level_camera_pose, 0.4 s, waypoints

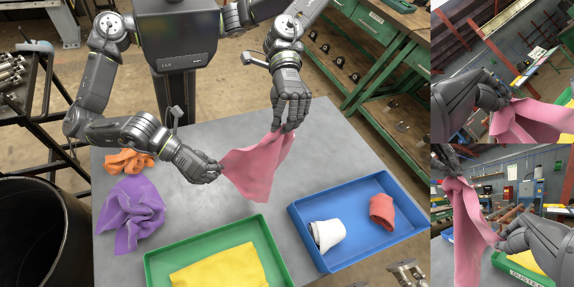R 48 466 237, 75 64 20, 44 -25 -86, 0, tips 14 33 105, 18 42 105, 2 38 105, -11 39 102, -24 40 91. L 154 325 260, 0 80 -61, -1 60 80, 0, tips 11 -33 105, 21 -38 104, 1 -41 106, -11 -38 102, -23 -40 92. Base. Camera 1563, 7 83 55, 100 -8 0
R512617309575564520544475414000t500500500i500500500m500500500r500500500l500500500 L538581315500580439499560580000t500500500i500500500m500500500r500500500l500500500 B500500500

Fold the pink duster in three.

R508608304568573497543457421000t501517493i498490496m501496498 L543582313496577436503564577001t503481492i495507497m503507496
